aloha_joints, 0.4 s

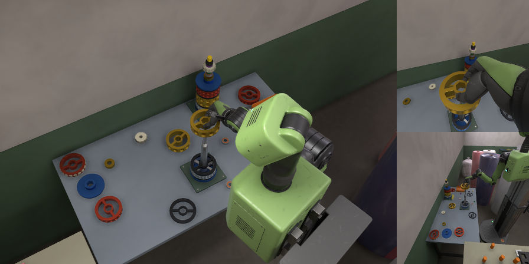R joints -2 18 133 -87 70, 478 -231 379, 41 33 -85, 62 -78 0, 19, tips 14 24 124, 14 70 125, 6 46 62, -10 43 56. Torso joints 883. Base. Camera -140 451 1590, 40 -42 -81, -70 -71 2
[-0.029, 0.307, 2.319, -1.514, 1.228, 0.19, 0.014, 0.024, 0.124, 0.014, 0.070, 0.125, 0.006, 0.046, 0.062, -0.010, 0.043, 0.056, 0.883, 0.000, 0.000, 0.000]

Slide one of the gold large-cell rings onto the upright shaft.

[-0.125, 0.292, 2.192, -1.279, 1.204, 0.04, 0.018, 0.045, 0.119, 0.018, 0.049, 0.119, 0.007, 0.046, 0.062, -0.010, 0.043, 0.056, 0.883, 0.000, 0.000, 0.001]
